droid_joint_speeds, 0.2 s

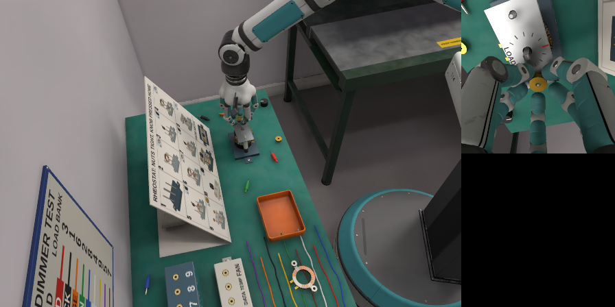R joints 3 57 73 0 50 46, 714 -34 95, 0 0 -100, 65 -76 0, 25, tips 0 -20 147, 19 -6 147, 12 16 147, -12 16 147, -20 -6 147. Torso joints 753. Camera 555 717 884, 16 -60 -78, -98 -17 -7

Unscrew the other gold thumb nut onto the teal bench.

[0.00, 0.00, 0.00, -0.01, 0.00, 2.00, 0.85, 0.000, 0.000, 0.000, 0.000, 0.000, 0.000, 0.000, 0.000, 0.000, 0.000, 0.000, 0.000, 0.000, 0.000, 0.000, 0.000]
